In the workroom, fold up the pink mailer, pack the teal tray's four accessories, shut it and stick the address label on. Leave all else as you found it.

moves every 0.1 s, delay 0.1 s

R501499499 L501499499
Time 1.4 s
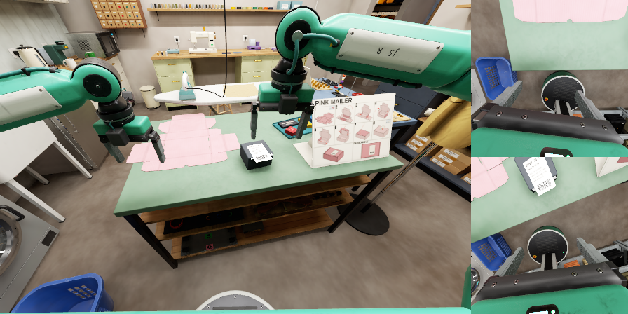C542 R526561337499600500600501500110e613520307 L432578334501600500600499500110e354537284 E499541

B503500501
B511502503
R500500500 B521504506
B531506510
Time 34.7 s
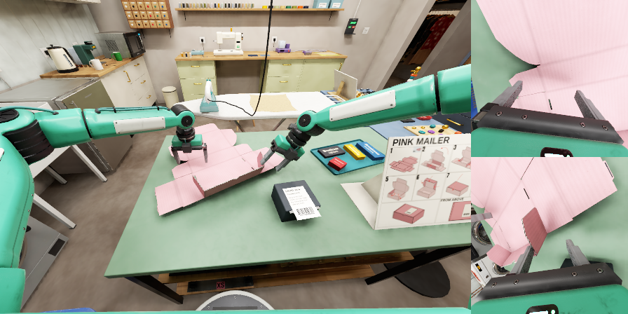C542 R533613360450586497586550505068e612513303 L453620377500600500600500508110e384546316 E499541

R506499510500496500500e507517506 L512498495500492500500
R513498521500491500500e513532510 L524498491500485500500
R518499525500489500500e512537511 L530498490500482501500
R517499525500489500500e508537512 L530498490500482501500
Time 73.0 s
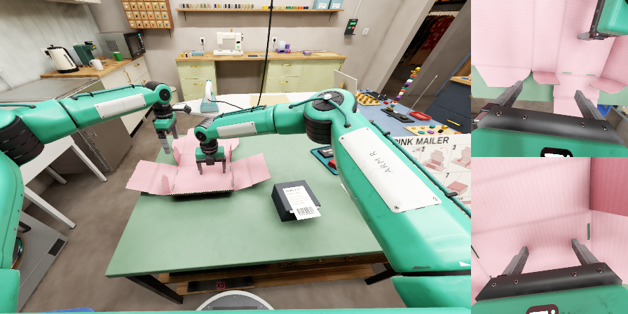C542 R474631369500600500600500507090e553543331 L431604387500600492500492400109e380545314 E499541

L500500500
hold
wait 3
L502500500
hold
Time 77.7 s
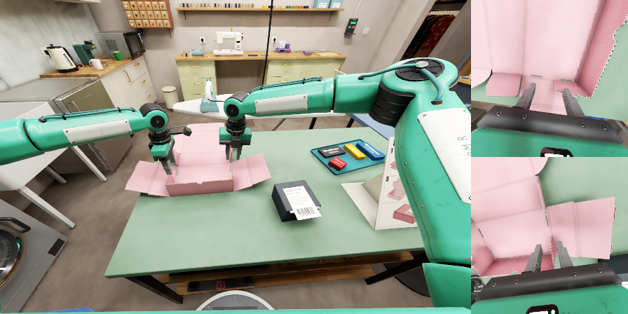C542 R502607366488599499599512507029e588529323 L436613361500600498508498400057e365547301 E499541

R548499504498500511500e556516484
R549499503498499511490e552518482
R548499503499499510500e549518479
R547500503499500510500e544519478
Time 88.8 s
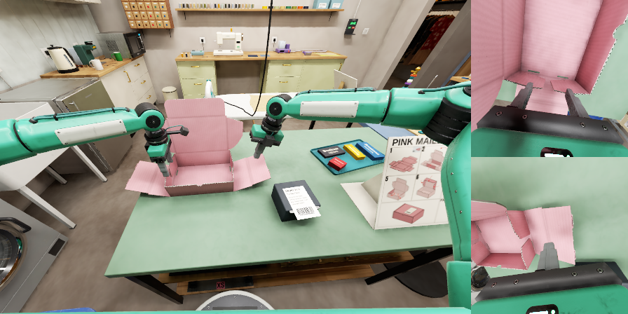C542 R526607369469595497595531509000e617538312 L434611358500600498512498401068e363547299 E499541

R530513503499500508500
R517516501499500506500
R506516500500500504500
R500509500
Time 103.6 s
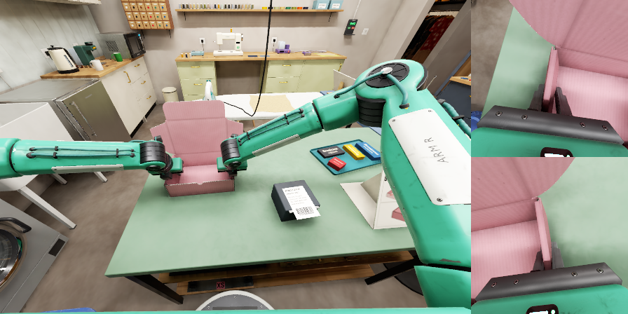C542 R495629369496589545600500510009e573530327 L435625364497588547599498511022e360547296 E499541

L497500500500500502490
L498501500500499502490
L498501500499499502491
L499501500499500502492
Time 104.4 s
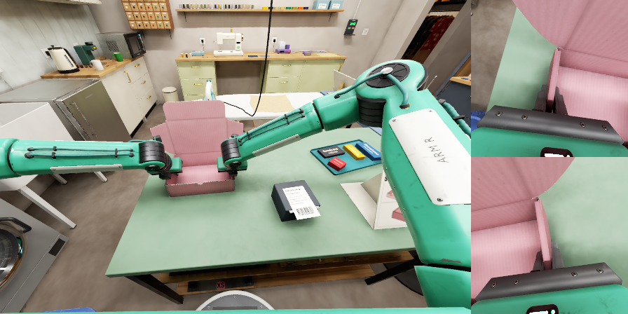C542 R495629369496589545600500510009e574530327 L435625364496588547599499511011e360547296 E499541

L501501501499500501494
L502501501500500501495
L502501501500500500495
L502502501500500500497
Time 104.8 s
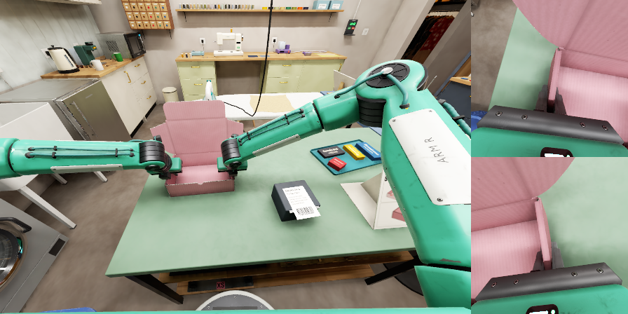C542 R495629369496589545600500510009e574530327 L434625365495588547599500511009e360547296 E499541

L502503501
L502505501
L502508501500500500505
L502511501
L502513500
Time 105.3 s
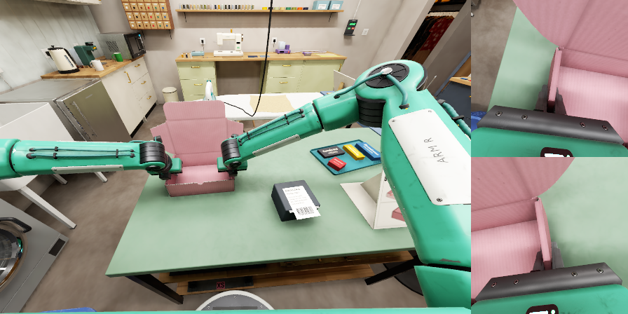C542 R495629370496589545600500510009e574530328 L434627365495588547599500511009e360548297 E499541

L502513500
L502514500499499500505e505503506
L502514500
L502513501
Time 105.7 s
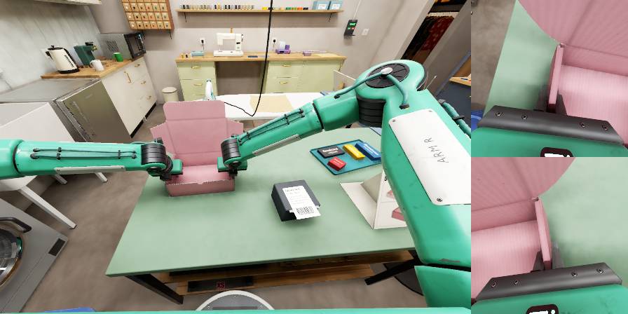C542 R495629370496589545600500509009e574530328 L434628365495589546599500511010e361547298 E499541

hold
L502512501502500500500
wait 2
R499504500 L501505501
R499499499 L501499500
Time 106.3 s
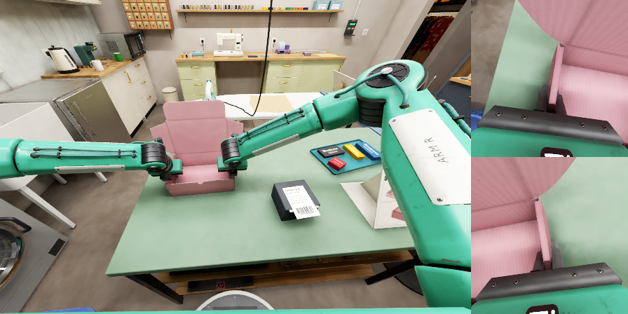C542 R495629370496589545600500509009e574529328 L434628365495589545599500511010e361547297 E499541

R500498495 L501498496
R501497490 L502498490
R502498482 L503498482
R502499479e500496499 L503499479
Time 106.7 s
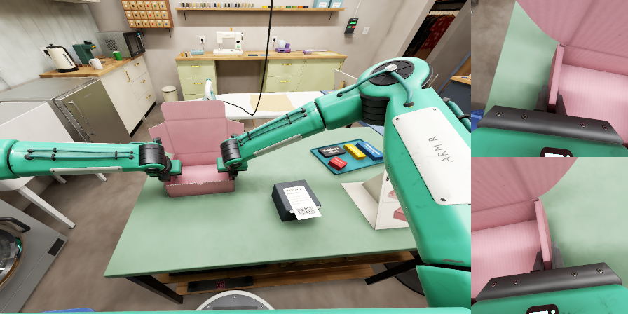C542 R495628365496588547600500509009e575528326 L435627359495588546599500511010e359547294 E499541

R502500481e499496499 L503499481
R502500486 L503500486
R501500492 L502500493
hold
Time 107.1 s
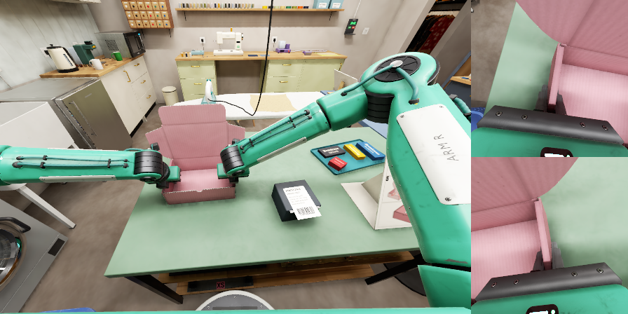C542 R496628359496588547600500509009e575526325 L435627354495588546599500511009e358548293 E499541

hold
R500500499500500500517 L501500499501499500517
hold
hold
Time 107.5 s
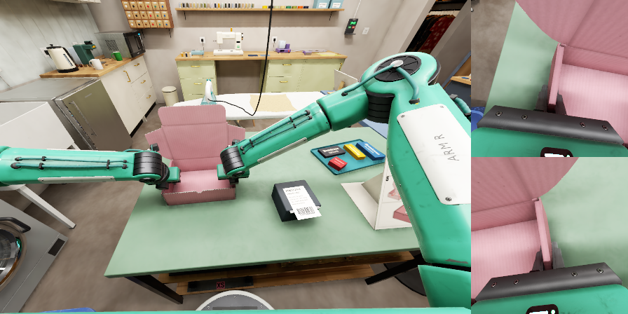C542 R496628359496588547600500510026e575526325 L435627354495588546599500511025e358548293 E499541

L501500500500500500500
R501498500 L501497500
R501486500 L501485500e501490499
R501472499499500500500 L501472499499500501500
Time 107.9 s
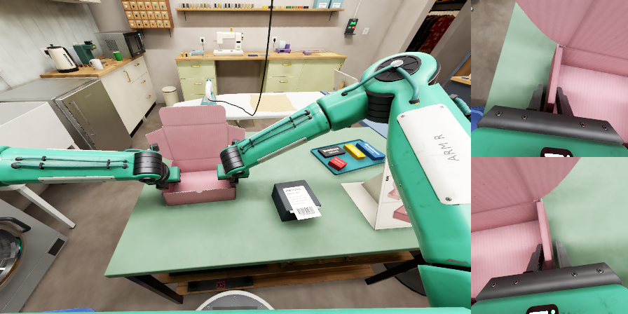C542 R496627359496588547600500509026e575525324 L435626354495589546599500511026e358546292 E499541

R502466494491500499500 L501467494491500500500
R502467491482500498500 L502467489482500498500
R501467491478500498500 L503467488478499498500
R500469491478500498500e505499499 L504469489478499498500
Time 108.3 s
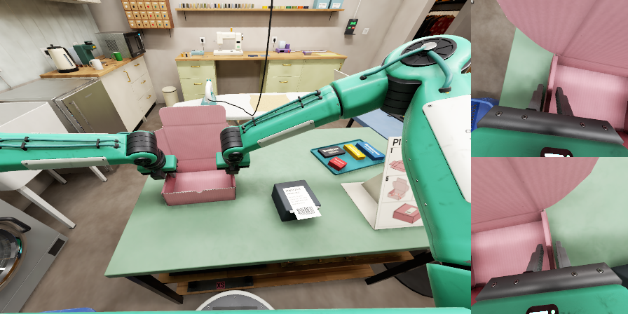C542 R496613357498595530600499509026e580520322 L436612351497595530599500511026e358538291 E499541

R500481494486500499500 L504480493486500498500
R500493497 L502492497
hold
hold
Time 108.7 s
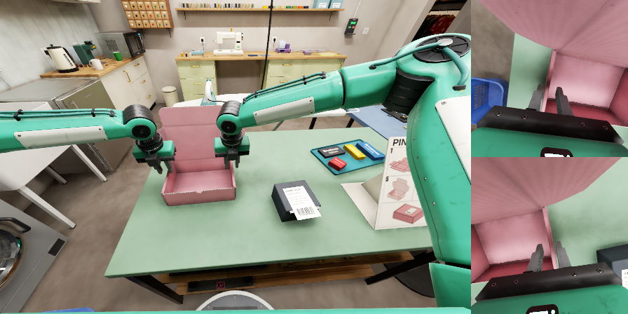C542 R496606355499599514600500510026e581520321 L437605348499599514599500511026e360536291 E499541

L501499499
hold
R502500499
L501499498
R502500499
hold
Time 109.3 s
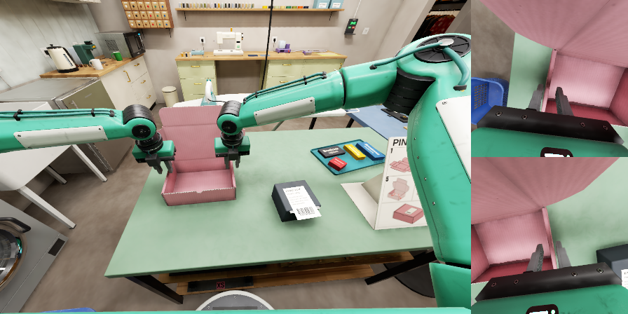C542 R496606355499599514600500510026e581520321 L437605348499599514599500511026e359536291 E499541

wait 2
R501498499 L501498499
R501494499e499496501 L501494499e502493502
R501488499e499490501 L501488499e502486502
R501482499e499484501 L501482499e502482502
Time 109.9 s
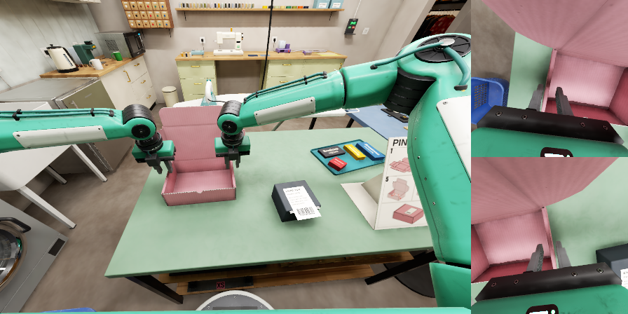C542 R496606355499599514600500510026e581519321 L437605348499599514599500511026e360535291 E499541

R501478499e500481501 L501478499e501480502
R501474499e500479500 L501473499e501478501
R501475499e500480500 L501474499e501479501
R500477499e500482501 L501477499e501480502
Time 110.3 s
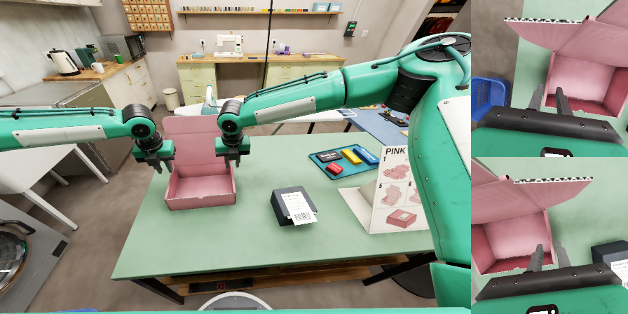C542 R496605355499599514600500510026e581518321 L437604348499599514599500511026e360534291 E499541

R500477499e500481501 L501478499e501479502
R501478499e499480501 L501478499e501479502
R501478499e499480501 L501478499e501479502
R501479498e499480501 L501478499e501479502
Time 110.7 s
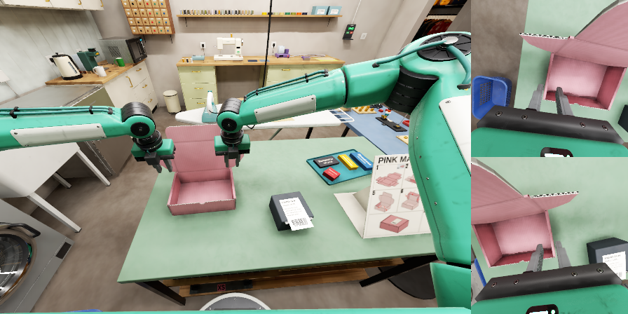C542 R496605355499599514600500510026e581519321 L437604348499599514599500511026e360535291 E499541

R501477499e500480501 L501477499e501479502
R501477499e500480501 L501477499e501479502
R501478499e500480501 L501477499e501478502
R501477499e499480501 L501477499e501478502
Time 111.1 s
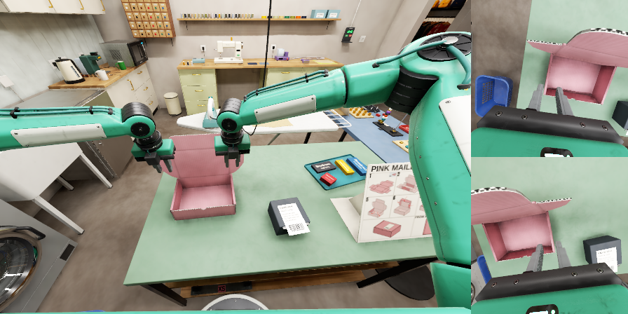C542 R496605355499599514600500510026e581518321 L437604348499599514599500511026e360534291 E499541

R501477499e499479501 L501476499e501478502
R501478499e499480501 L501477498e501478502
R501479498e499481501 L501479498e501479502
R501483499e499483502 L501483499e502481503
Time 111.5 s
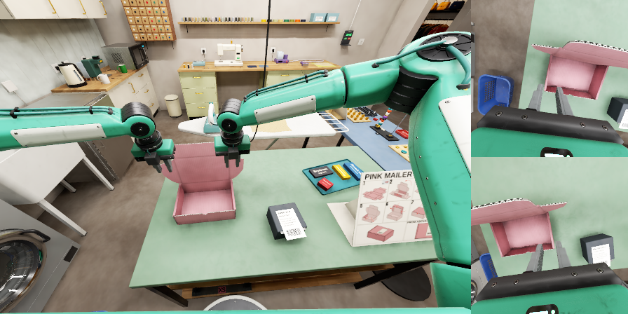C542 R496605354499599514600500510026e581519321 L437604348499599514599500511026e360535291 E499541

R501488499e499488502 L501488499e502486503
Re499495501
L501498499
hold
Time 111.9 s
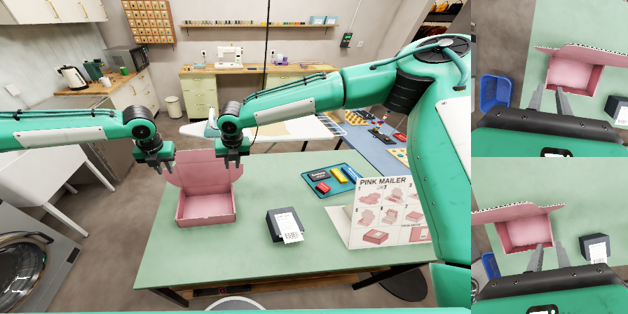C542 R496607354499599514600500510026e581520321 L437605348499599514599500511026e360536291 E499541

hold
hold
hold
B499496506
B497487520
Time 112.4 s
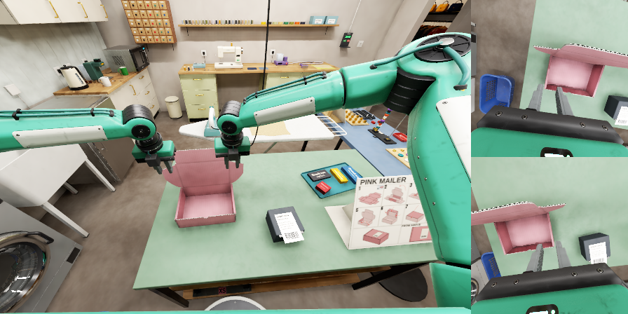C542 R496606354499599514600500510026e581519321 L437605348499599514599500511026e360535290 E499541

B495477535
B494468548
B493461559
B493456566
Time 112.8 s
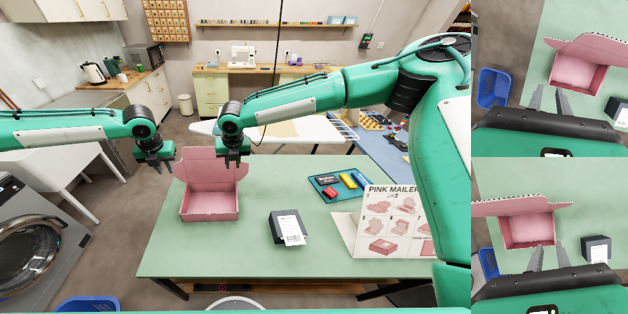C542 R497606354499599514600500510026e582519322 L437605348499599514599500511026e361535287 E499541

B493455567
B493457565
B493461560
R500499499 B494467551
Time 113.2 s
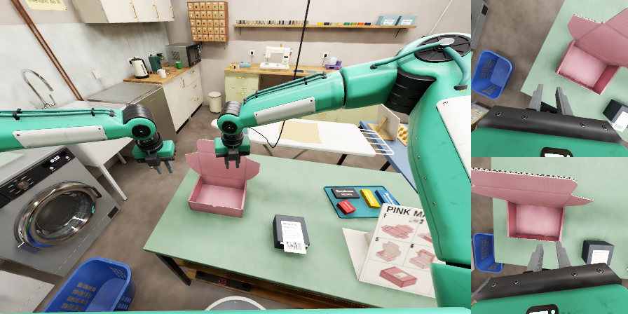C542 R496606355499599514600500510026e580519323 L437605348499599514599500511026e360536288 E499541

B496476538
B497486522
hold
hold
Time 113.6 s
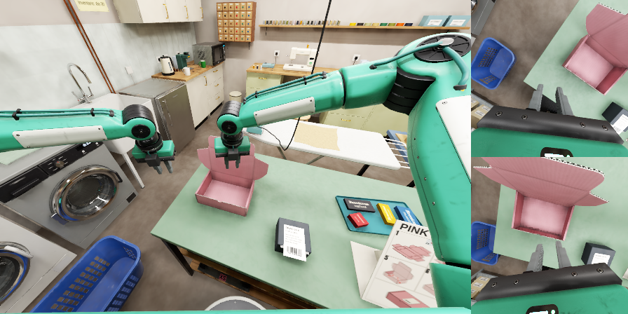C542 R496606355499599514600500510026e580519321 L436605348498599514599500511026e359536291 E499541

hold
hold
hold
hold
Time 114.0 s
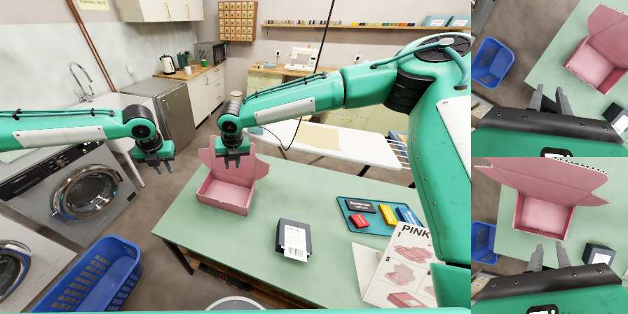C542 R496606354499599514600500510026e581519321 L437605348499599514599500511026e360535291 E499541

hold
hold
E499500
E486506
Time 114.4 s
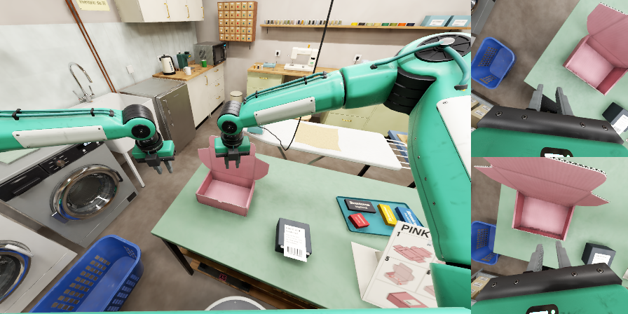C542 R496606354499599514600500510026e581519321 L437605348499599514599500511026e360535291 E499541

E459517
E430529
E413536
E419533
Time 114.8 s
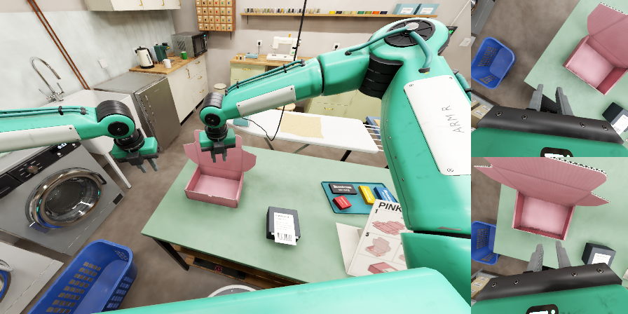C546 R472605353496599514596500528026e562518336 L415603335496599513595500530026e350534264 E489546

E445523
hold
hold
hold
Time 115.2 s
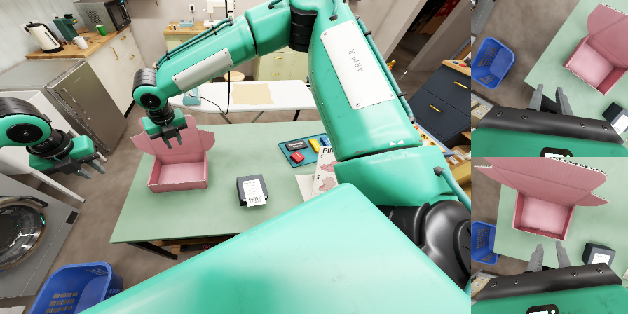C552 R444603344493599512586500550026e535516349 L392601313493599512585500552026e346532229 E475552

hold
hold
hold
R526504509 L488511512498506500500
R551510518e547504509 L475524524496512499500
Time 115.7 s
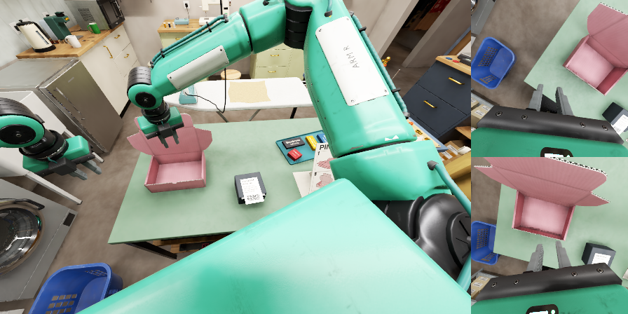C552 R448603346493599513586499551026e539516351 L390603315493599511587500549026e347533231 E475552

R561513522e556505508 L472529530495514498500
R560512521499501500500e555507505 L471528530496514499503
R559511520499502500500e554509502 L470528528496513499500
R558511519499503499508e554511499 L469528527496513499500
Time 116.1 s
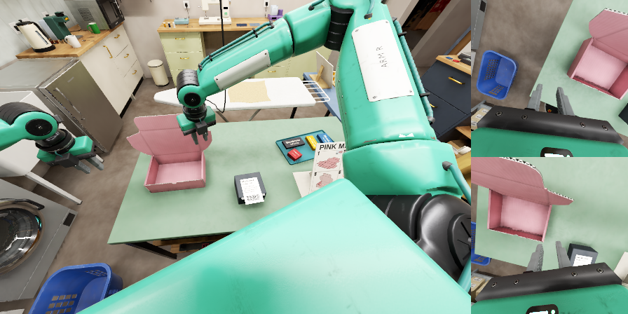C552 R473609355493599512587501549026e563518352 L376616328498600505595501530029e347539239 E475552

R558512519499504499500e553513496 L472525525497512499500
R558512520498504499509e555520494 L477521522497511499500
R558511520498504499500e556528492 L483515516498509499500
R558512520499504499509e556533489 L489510511499506500500
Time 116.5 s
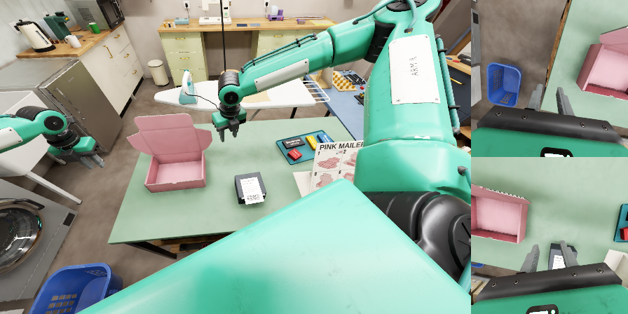C552 R499615363494599509590501544043e589527348 L365626338500600500599500514029e350546249 E475552

R558512519499504499500 L494504505
R558512519498504499509e548531481
R557511520499504499500
R558512520499504499509
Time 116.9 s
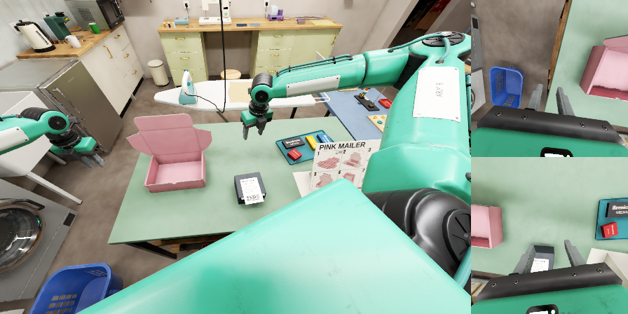C552 R524620373496600507592501539061e612540339 L364627340500600500599500512029e350547250 E475552

R557512520499503499500
R557512520499503499509
R557511520499504499500
R557511520499504499508
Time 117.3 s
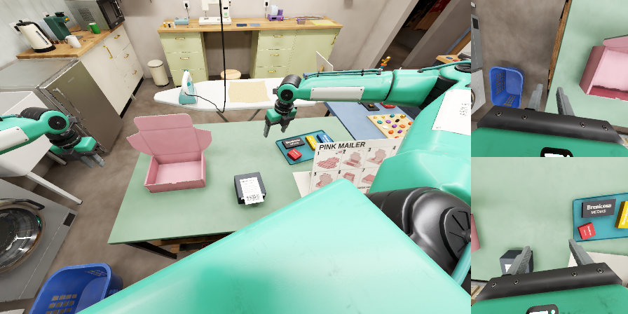C552 R550626382497600505594501534079e627548327 L364627340500600500599500512029e350547250 E475552

R557512520499504499500
R556512520499504499505
R556511520499504499500
R557511520499504498500
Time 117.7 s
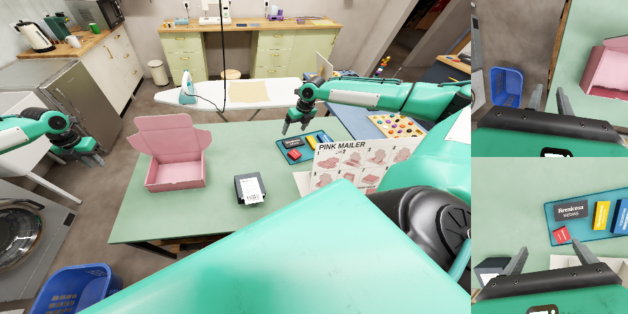C552 R576632391498600503596501528092e634553319 L364627340500600500599500512029e350547250 E475552

R557511520499504498500
R556511520499504499500
R556511520499503499500
R556511520499503499500
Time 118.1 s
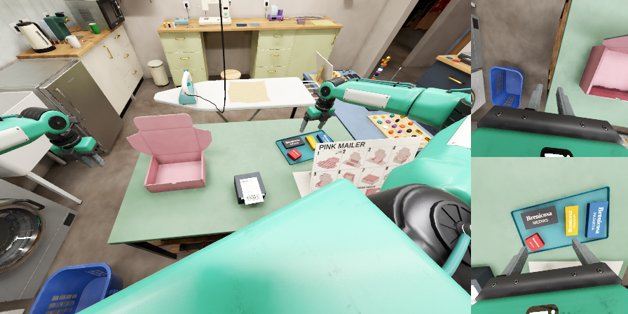C552 R601637400499600500597501523092e636555316 L363627340500600500599500512029e350547250 E475552

R556511520
R555511520e490500512
R550509519e488500515
R543508516e487502518
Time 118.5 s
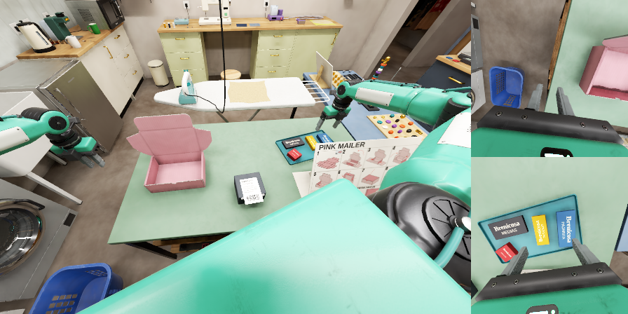C552 R626643408499600500598501521092e633556320 L363627340500600500599500512029e350547250 E475552

R531508511e488503516
R519506507
R508503503
hold
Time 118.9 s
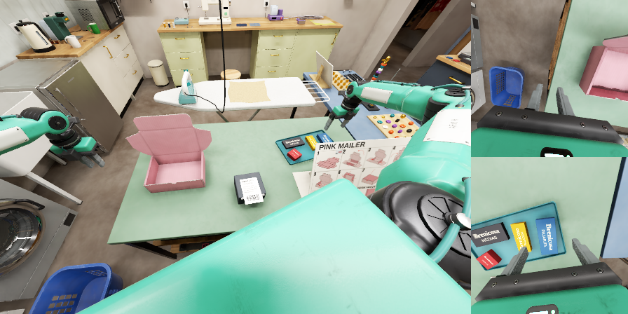C552 R636646412499600500598501521092e629557324 L363627340500600500599500512029e350547250 E475552

hold
hold
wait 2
L499500499
R497497498 L498500498
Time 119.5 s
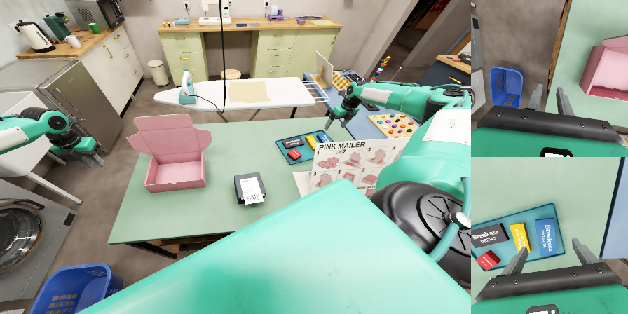C552 R635646412500600500598500521092e629557324 L363627340500600500599500512029e350547250 E475552

hold
hold
hold
R498509486500502500487
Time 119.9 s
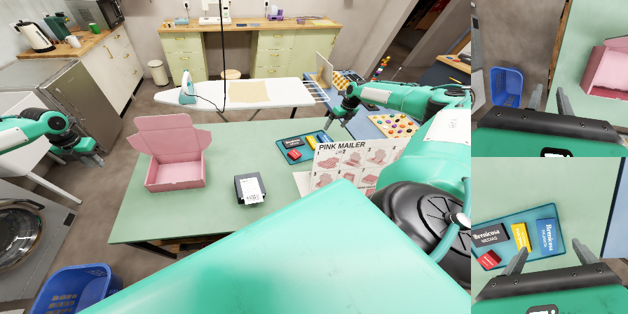C552 R635646411500600500598500521092e630557324 L363627340500600500599500512029e350547250 E475552

R497520473500504500481
R498525469500504500500
R498526472500504500500
R498530481
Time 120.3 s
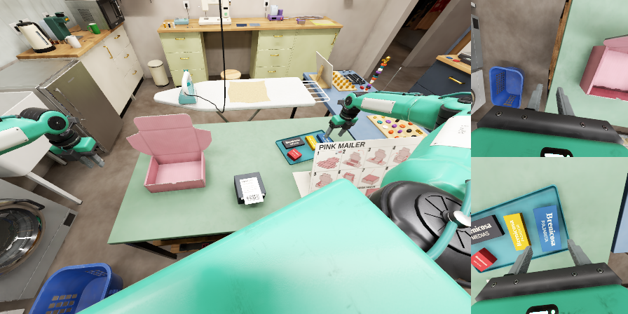C552 R634657401500600500599500515073e635559317 L363627340500600500599500512029e350547250 E475552

R498533489500501500500
R498526496
R500515498
R500507499
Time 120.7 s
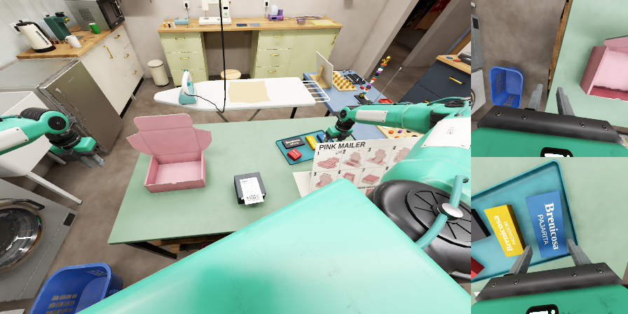C552 R633668398500600500599500515073e633561320 L363628340500600500599500512029e350547250 E475552

R500505498
R499504499
R499503499
R499503499
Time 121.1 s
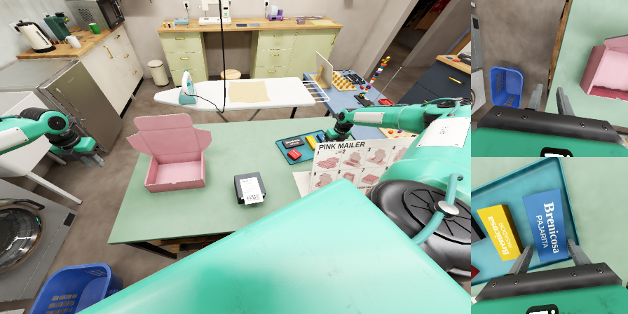C552 R634671398500600500599500515073e632562321 L363627340500600500599500512029e350547250 E475552

R500503499
R500502499
hold
hold
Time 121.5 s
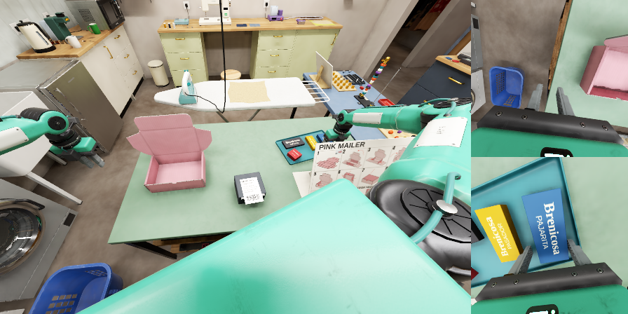C552 R634672398500600500599500515073e632563322 L363627340500600500599500512029e350547251 E475552

R500499499
R500496499500500501460
R499496499500500501460
R499497498500500500460
R499497498501500500490
